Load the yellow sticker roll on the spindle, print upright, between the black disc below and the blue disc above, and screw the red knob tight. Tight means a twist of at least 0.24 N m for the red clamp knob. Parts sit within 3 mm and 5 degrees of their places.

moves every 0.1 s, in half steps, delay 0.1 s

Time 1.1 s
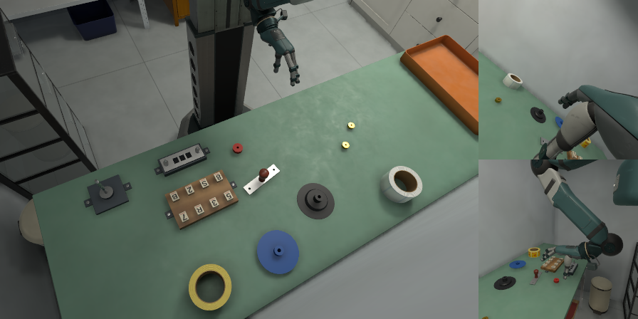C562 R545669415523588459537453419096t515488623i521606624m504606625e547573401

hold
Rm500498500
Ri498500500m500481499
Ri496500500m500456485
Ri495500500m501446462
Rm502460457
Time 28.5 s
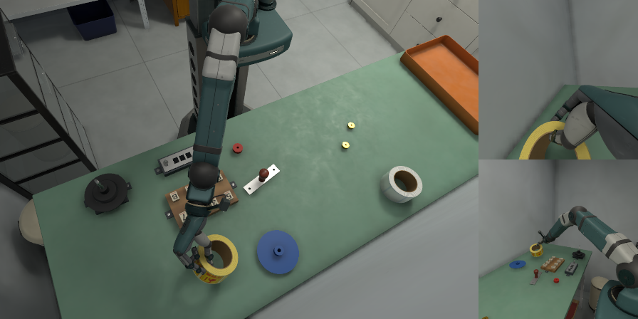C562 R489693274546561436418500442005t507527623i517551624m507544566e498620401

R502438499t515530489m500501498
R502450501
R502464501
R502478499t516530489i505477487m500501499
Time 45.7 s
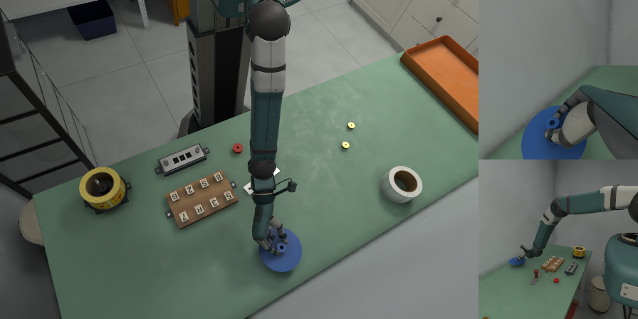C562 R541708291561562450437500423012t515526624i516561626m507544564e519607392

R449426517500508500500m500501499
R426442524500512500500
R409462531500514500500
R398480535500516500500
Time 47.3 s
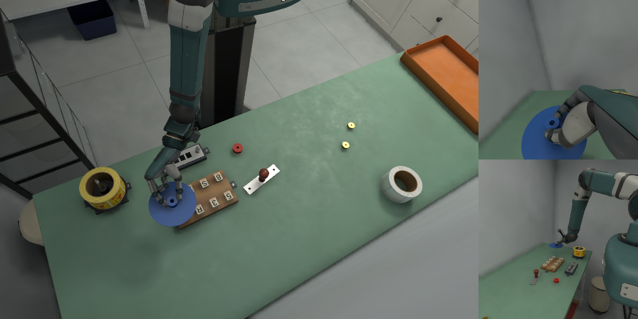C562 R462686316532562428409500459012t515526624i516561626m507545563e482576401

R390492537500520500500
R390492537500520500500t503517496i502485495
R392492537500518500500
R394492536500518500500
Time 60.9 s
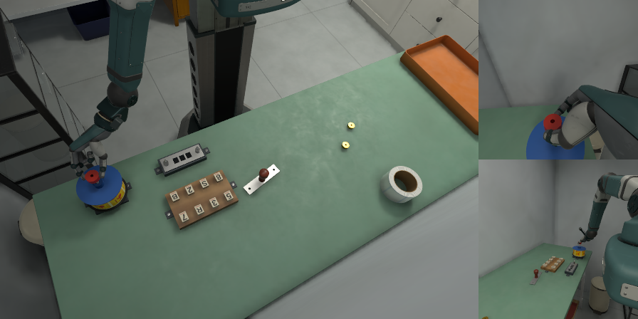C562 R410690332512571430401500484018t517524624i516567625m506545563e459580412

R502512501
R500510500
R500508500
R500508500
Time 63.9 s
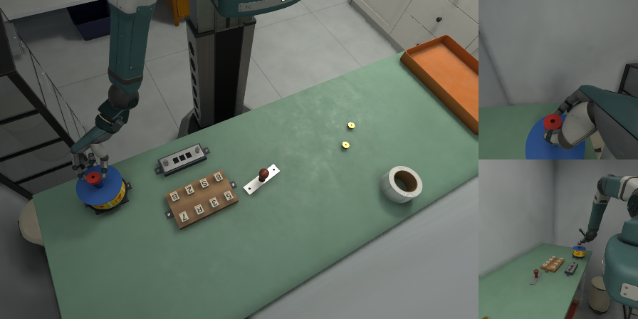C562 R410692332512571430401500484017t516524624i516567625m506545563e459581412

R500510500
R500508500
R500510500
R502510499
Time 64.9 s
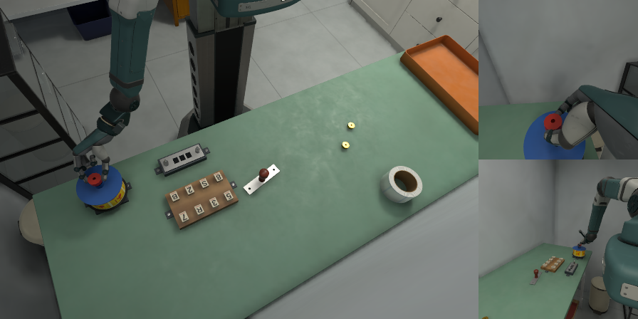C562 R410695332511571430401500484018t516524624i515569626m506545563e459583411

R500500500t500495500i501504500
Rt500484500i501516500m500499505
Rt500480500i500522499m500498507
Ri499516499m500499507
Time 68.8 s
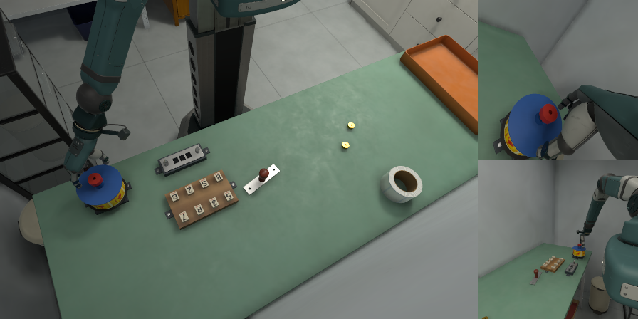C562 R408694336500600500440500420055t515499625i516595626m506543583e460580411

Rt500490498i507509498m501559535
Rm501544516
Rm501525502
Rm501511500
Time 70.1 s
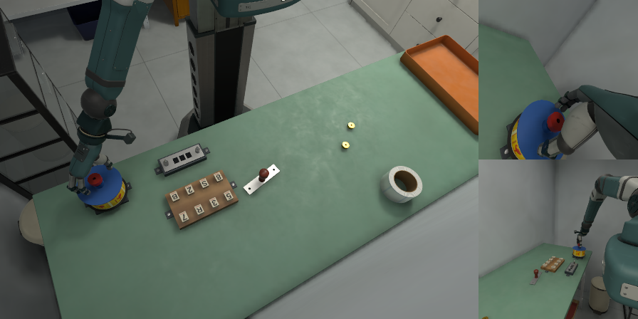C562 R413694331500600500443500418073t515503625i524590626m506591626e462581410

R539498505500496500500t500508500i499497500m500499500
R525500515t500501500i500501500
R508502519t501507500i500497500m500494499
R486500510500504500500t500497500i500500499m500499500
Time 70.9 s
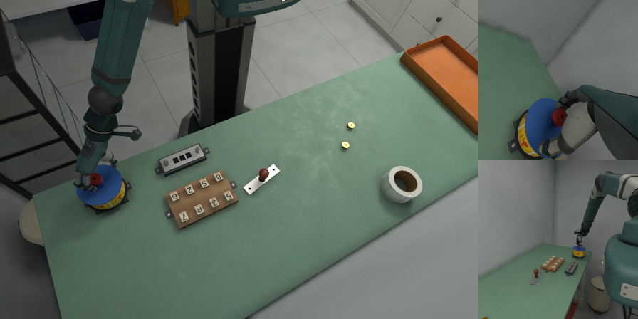C562 R414694335500600500443500418070t515505625i524589625m507591626e463578410

R475500526500506500500
R485500532500506500500m500499500
R494500535
R507500536500502500500i499496500m500501500
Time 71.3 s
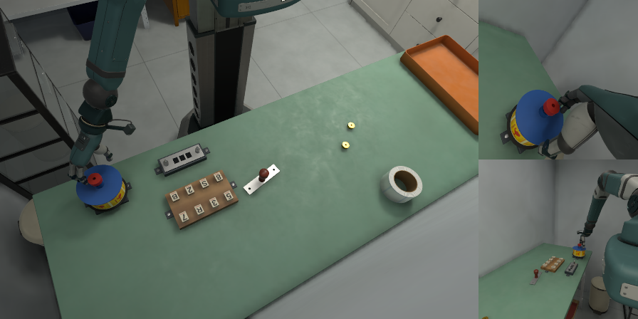C562 R410694340500600500439500421071t515505625i524593625m506589626e460577412

R520500532i500494501
R529500520
R534500511502496499500i501495501
R537500499502494499500i501496500
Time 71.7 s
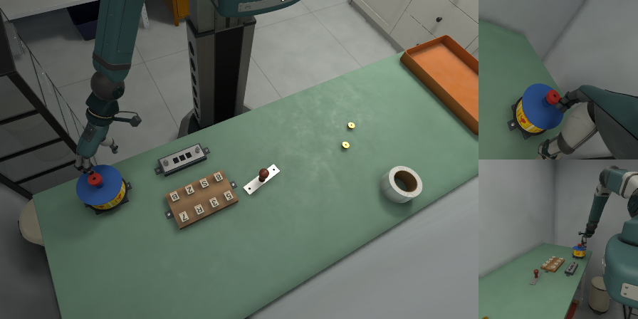C562 R413694346500600499439500421070t515505625i522589626m506589626e461572414

R536500487500494500500
R532502480500494500500i502501499
R527500477500492500500i501503500
R526502469502492499500i500503500
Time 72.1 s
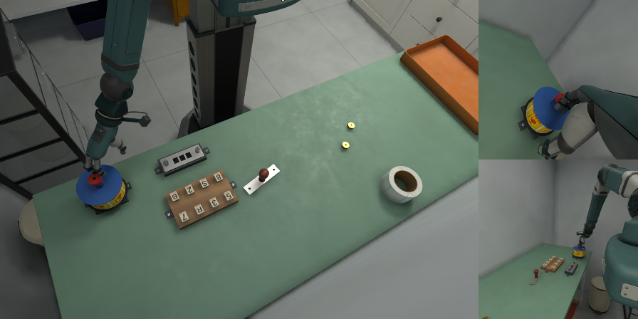C562 R419694345500600499441500419067t515505625i524586625m504586625e463571413

R524504461502492499500
R511506455i500501500m503510501
R497508455502496499500i500501500m503515501
R484508459m502519501
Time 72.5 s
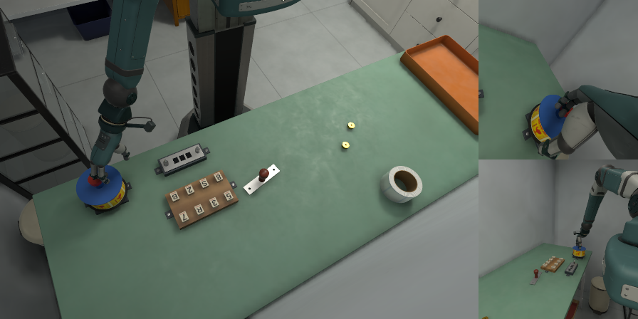C562 R423694339500600499445499417063t515505625i524589626m507577624e465572411

R472506469m501520501
R464502486500504500500m500513500
R465500500500506500500m498501500
R471498509500506500500m498493500
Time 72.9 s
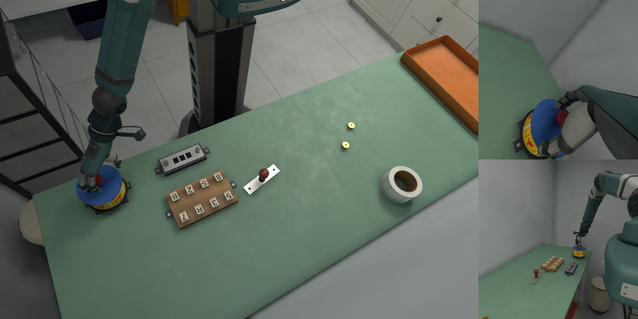C562 R417695334500600500444500417074t515505625i524589626m509598625e464577410

R473500514500506500500m498492500
R473500521500506500500
R476500526500506500500m499498500
R486500531500504500500m500499500
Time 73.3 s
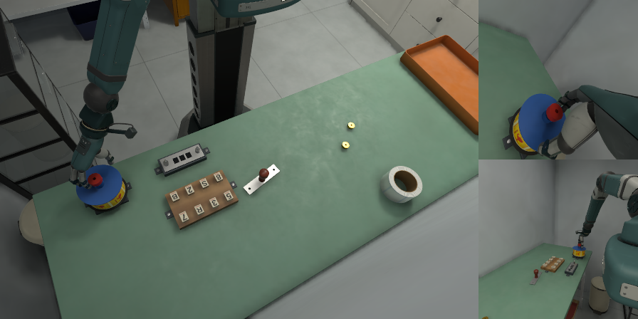C562 R411695337500600500440500420072t515504625i524591625m507590625e461578411

R496500535500504500500
R508500535i500496500
R520500532i500494500
R530500522500498500500
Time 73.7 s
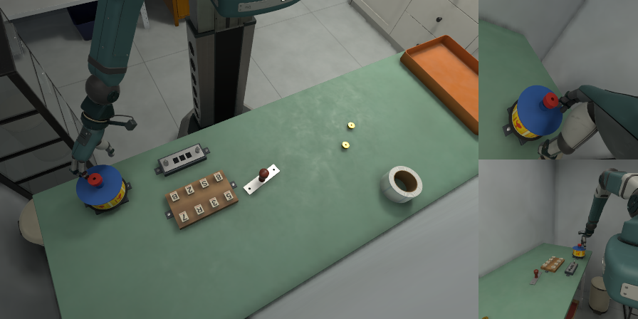C562 R411695344500600500438500421072t515504625i523592625m507590625e460575413

R536500510500496500500i501495500
R537500497500494500500
R533500486502492499500
R532500480502492499500
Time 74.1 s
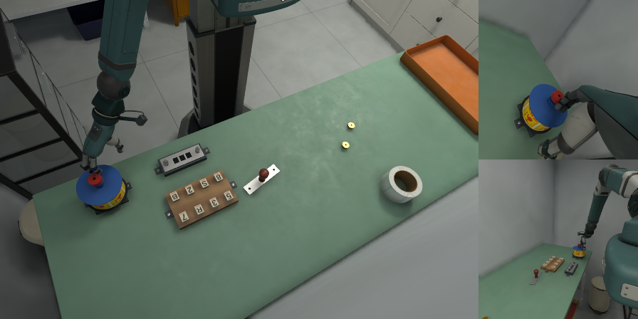C562 R417695346500600500440500420068t515504625i523585625m507590625e462571414

R529500477500492500500i502503501
R528502469500492500500i501503500
R521506460i500502500
R510506455502494499500m503510501
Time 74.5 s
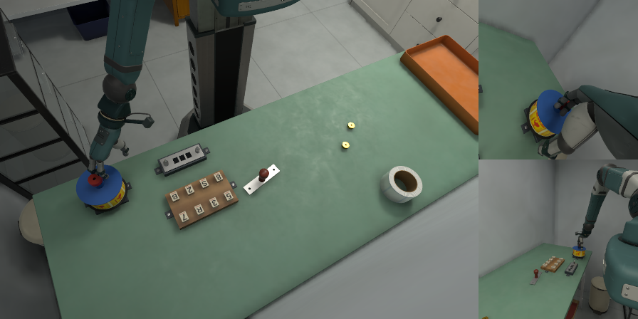C562 R422694343500600499443499418065t515504625i525588625m505580624e464571412

R497508455i499501500m503515502
R484508459m501519502
R472506469m501519501
R464502486499504498500m499512500
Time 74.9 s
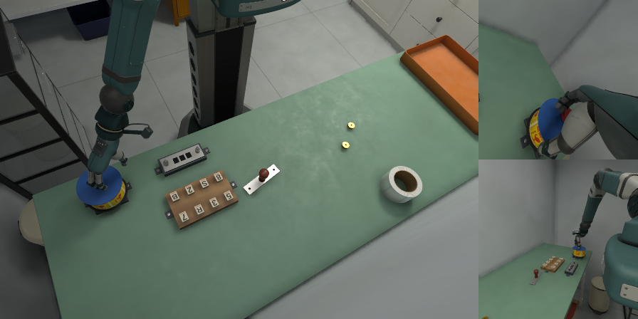C562 R421695335500600500446500416071t515505625i524589625m509591626e465575410

R465500502500506500500m498501500
R469498509500506500500m498494500
R473500514500506500500m498492500
R473500521500506500500
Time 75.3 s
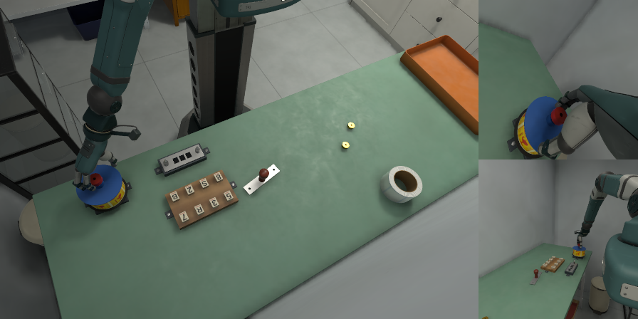C562 R414695335500600500442500418072t515504625i524590625m507593626e463578410

R476500526500506500500
R486500531i500498500
R494500527500504500500i500497501
R493500504500502500500
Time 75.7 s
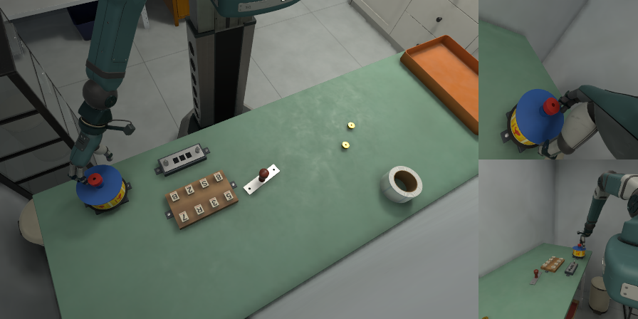C562 R410695340500600500439500420072t515504625i524592625m506590626e460577412

R490500482i500495501
R490500474500498500500i500496500
R491500478i500500499
R493500485
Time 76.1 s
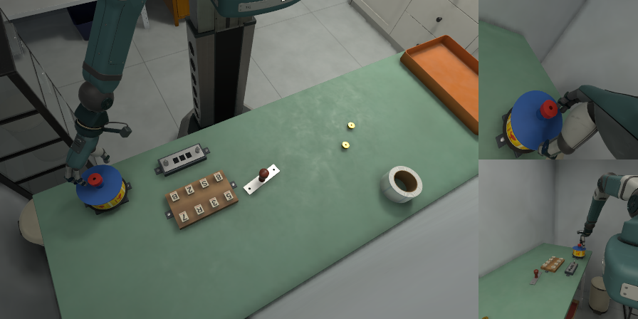C562 R408695337500600500439500421069t515504625i524587626m506590626e460579412

hold
R499500496i500501500
hold
hold
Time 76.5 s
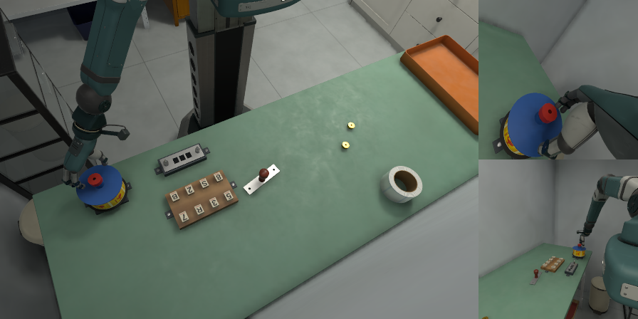C562 R407695336500600500439500420070t515504625i524589625m506590626e460581411

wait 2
R509498524
R521496548500502500500
R523496549
R524498537
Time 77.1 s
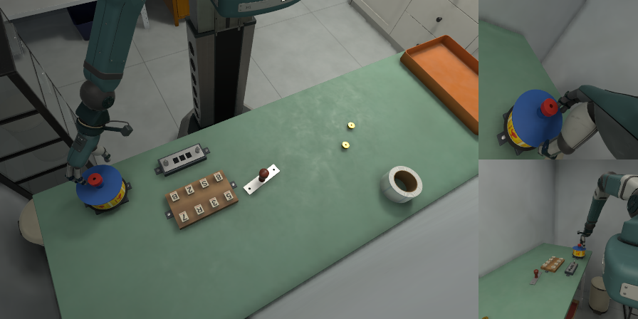C562 R409695340500600500439500421070t515504625i524589625m506590626e460577413

R530502522502498499500
R535502512502496499500i501496501
R537502499500494500500
R538500487500494500500i502497501
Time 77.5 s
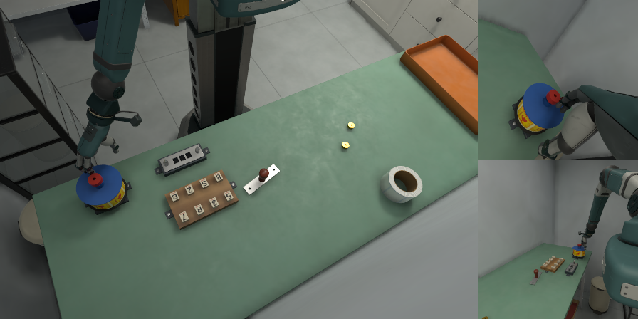C562 R414695347500600500439500421071t515504625i522590625m506590626e461572414

R534502479500492500500i503500500
R529502477502492499500
R527502471502492499500i501502499
R523504464i499502500m502505500
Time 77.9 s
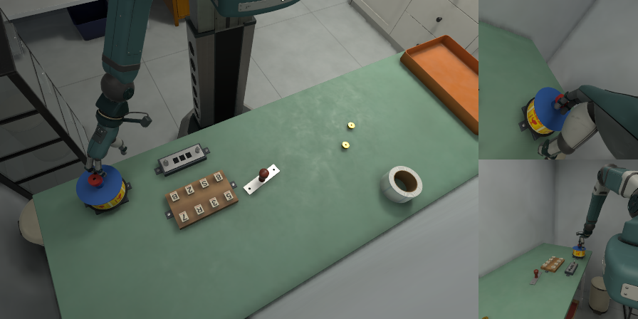C562 R420694345500600500442500419067t515504625i525587626m504585625e464571413

R511506455502494499500i499502500m502509500
R500506452m503514501
R485506458m503519502
R473508466m502521502
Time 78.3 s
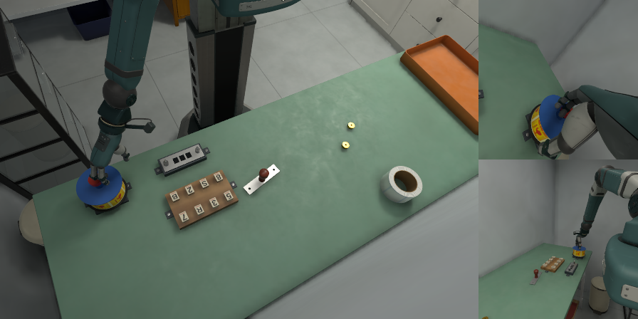C562 R423694338500600500445500416063t515505625i524589626m507576623e466573410

R464508484500504500500m500516500
R464500498500506500500m498507500
R469498509500506500500m498495500
R473500514500506500500m498492500
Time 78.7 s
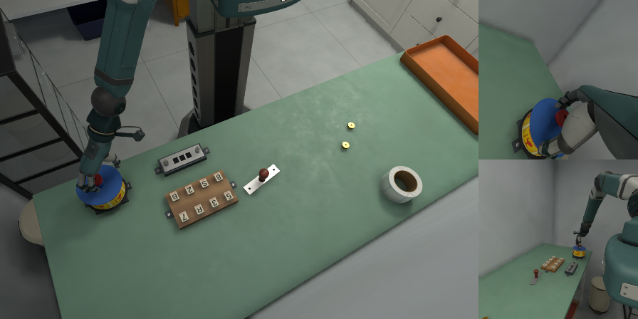C562 R416695334500600500444500417074t515505625i524589626m508599625e463578410

R474502518500506500500m499492500
R476500524500506500500
R485500532i499498500
R494500535500504500500i499497500
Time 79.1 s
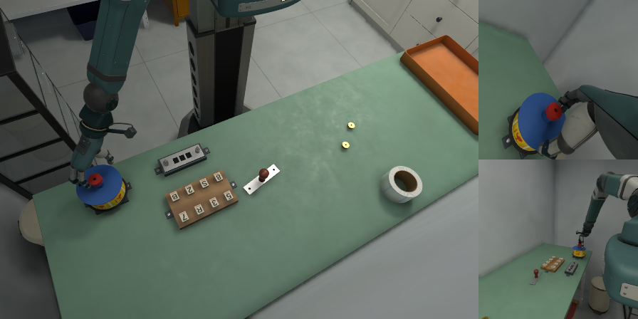C562 R411695338500600500440500420071t515504625i524591625m506590625e461578412

R506500534
R517500530i500494500
R528500523500498500500
R535498512500496500500i501495500
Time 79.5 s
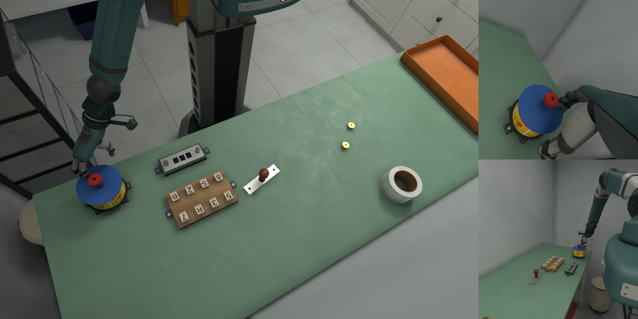C562 R411695345500600500438500421071t515504625i523591625m506589625e460574414

R537500499502494499500
R536500487502494499500
R532500480500494500500i502501500
R529500477500494500500i502503500
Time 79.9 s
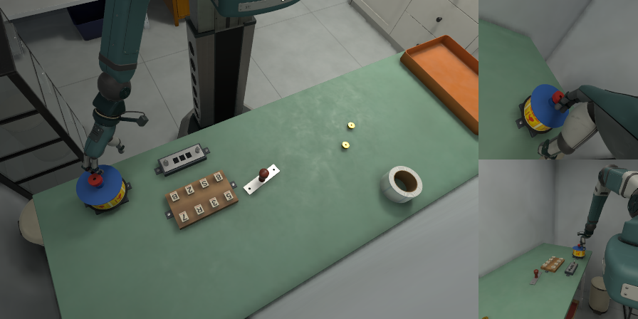C562 R418695346500600500441500420068t515504625i523585625m506589625e463571413

R527504471502492499500i501503500m502502500
R523504464502492499500i500503500m502505500
R512506457m503510501
R498506452500496500500i499501500m503514501
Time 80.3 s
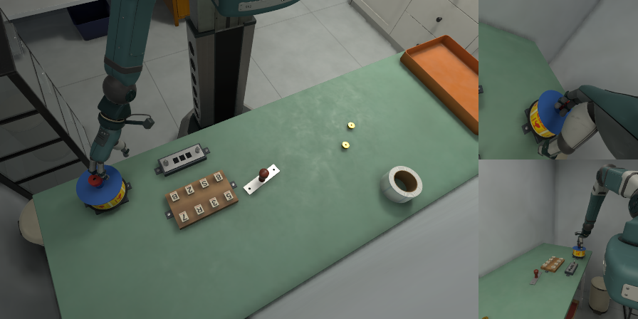C562 R422694342500600500444500417064t515504625i525588625m505579624e465572412

R485506458m502518502
R474506468502500499500m501520502
R466504483502504499500m500514500
R464500498m498505500
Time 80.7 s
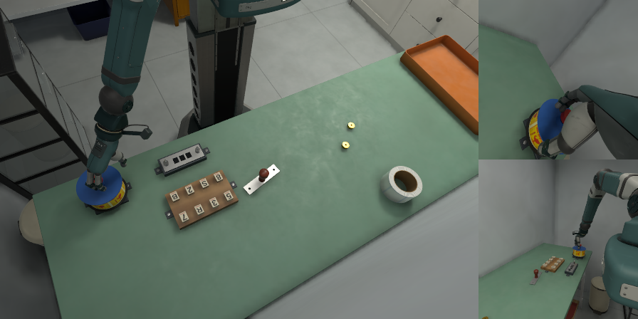C562 R420695334500600500445500416072t515505625i524589625m509593626e465576409

R469498507500506500500m498495500
R473500514500506500500m498492500
R475502520500506500500m499493500
R476500524500506500500
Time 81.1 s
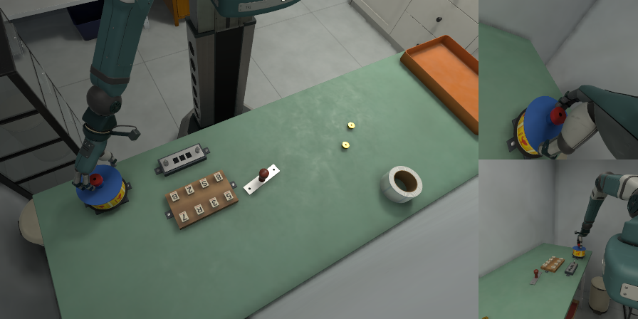C562 R413695335500600500442500419072t515504625i524590625m507593625e462578410

R482500530500506500500
R490500530i500497501
R492500509i500496501
R491500484
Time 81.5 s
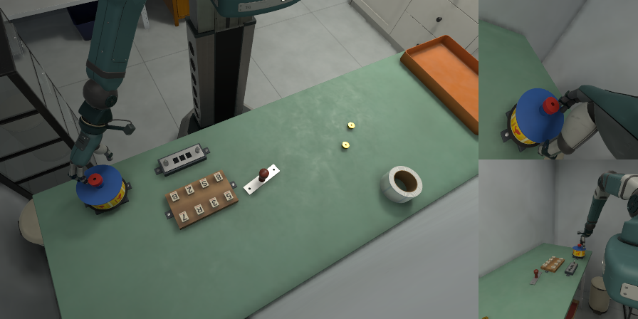C562 R410695341500600500439500421072t515504625i524592625m506590626e460577413

R490500474i500497500
R491500478i500499500
R493498485i500501500
R497498490
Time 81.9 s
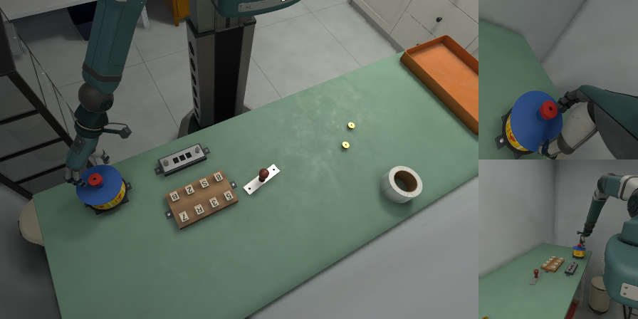C562 R408695337500600500439500421070t515504625i524588626m506590626e460580412

hold
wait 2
R500500500
hold
hold
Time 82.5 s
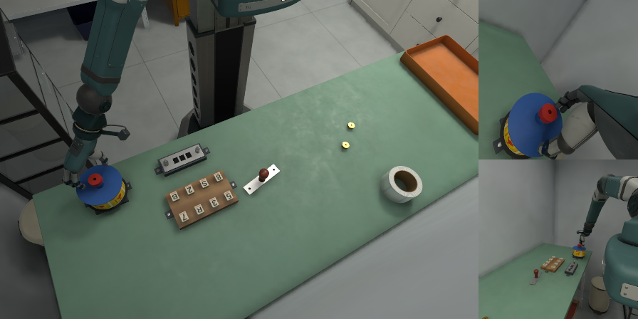C562 R407695336500600500439500421070t515504625i524589626m506590626e460581411

R509500524
R518500547
R523498547
R524500537
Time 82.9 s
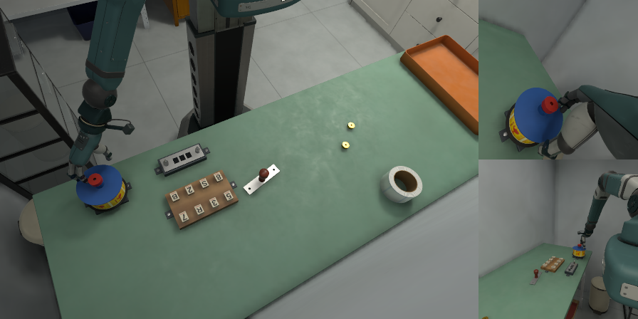C562 R410695342500600500439500421071t515504625i524590626m506590626e460577413

R530502524
R535500512i501496500
R537500499502494499500i502496500
R536500487502492499500
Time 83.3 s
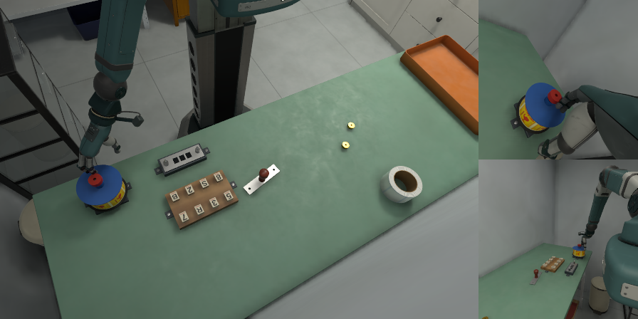C562 R415695347500600500439500421070t515504625i522589626m506590626e461572414

R534500479500492500500
R530500474500494500500i503503500
R528502469500492500500
R522504462502492499500i500502500m502505500
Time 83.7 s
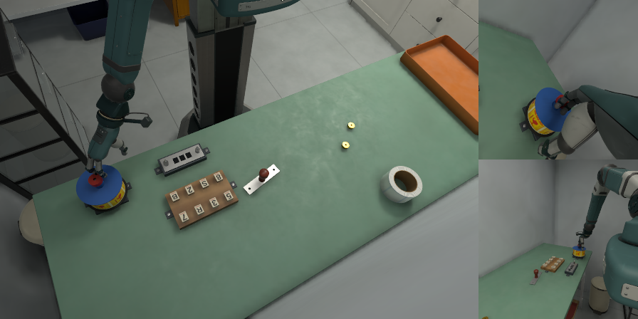C562 R420695344500600499442499418066t515504625i525588626m504583625e464571413

R511506455i499501500m502510501
R500506452502496499500m503514501
R485508458m503519502
R473508466m501522502
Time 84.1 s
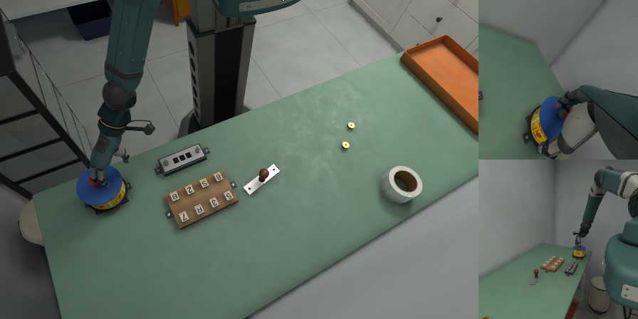C562 R422694337499600499445499416065t515505625i524589626m508579624e466574410

R466506483501504498500m500516500
R464500498499506498500m498505500
R469498509500506500500m498495500
R473500514500504500500m498492500
